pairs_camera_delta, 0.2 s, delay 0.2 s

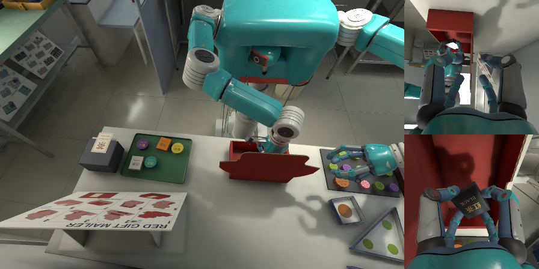R 241 77 709, 3 52 86, 76 -57 32, 53, tips 0 -35 123, 29 0 123, 0 31 123, -29 0 122. L 391 93 566, -72 30 63, 46 88 10, 46, tips 0 29 123, 29 0 123, 0 -30 123, -29 0 123. Base. Camera 732, -4 -52 -85

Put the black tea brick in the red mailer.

R: position x=+17 y=+28 z=+42 rotation rx=-0.3 ry=+0.2 rz=-0.1 grip=-15 thumb thumb_x=+0 thumb_y=+8 thumb_z=-2 index index_x=-11 index_y=+0 index_z=-4 middle middle_x=+1 middle_y=-12 middle_z=-4 ring ring_x=+8 ring_y=+0 ring_z=-2 | L: position x=+0 y=+0 z=+0 grip=-1 thumb thumb_x=+0 thumb_y=+0 thumb_z=+0 index index_x=+0 index_y=+0 index_z=+0 middle middle_x=+0 middle_y=+0 middle_z=+0 ring ring_x=+0 ring_y=+0 ring_z=+0 | base forward=+0 left=+0 turn_left=+0.0
